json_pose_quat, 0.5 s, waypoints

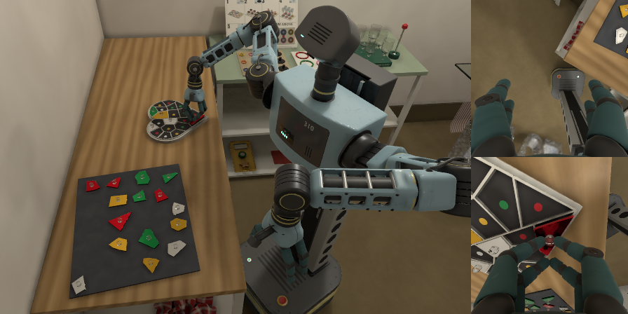R 162 -541 51, 17 16 -97, -68 73 0, 10, tips 19 -13 131, 19 14 131, -19 7 128, -19 -7 129. L 405 245 285, 0 0 -100, 0 -100 0, 112, tips 19 66 131, 19 -66 131, -19 -66 131, -19 66 131. Base. Camera 754 520 995, -44 -56 -70, -81 58 4
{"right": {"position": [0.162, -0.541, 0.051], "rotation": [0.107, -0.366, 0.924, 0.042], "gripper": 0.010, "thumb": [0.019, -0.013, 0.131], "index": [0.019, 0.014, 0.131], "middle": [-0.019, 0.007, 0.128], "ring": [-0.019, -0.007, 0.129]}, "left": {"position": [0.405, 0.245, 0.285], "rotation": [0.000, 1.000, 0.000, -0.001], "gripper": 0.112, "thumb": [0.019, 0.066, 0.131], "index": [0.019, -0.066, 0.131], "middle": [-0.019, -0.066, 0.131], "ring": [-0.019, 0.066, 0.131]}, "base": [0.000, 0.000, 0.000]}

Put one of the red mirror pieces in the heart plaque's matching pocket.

{"right": {"position": [0.162, -0.541, 0.039], "rotation": [0.106, -0.365, 0.924, 0.042], "gripper": 0.000, "thumb": [0.019, -0.008, 0.129], "index": [0.019, 0.006, 0.128], "middle": [-0.019, 0.005, 0.129], "ring": [-0.019, -0.006, 0.128]}, "left": {"position": [0.405, 0.246, 0.285], "rotation": [0.000, 1.000, 0.000, 0.000]}, "base": [0.000, 0.000, -0.001]}
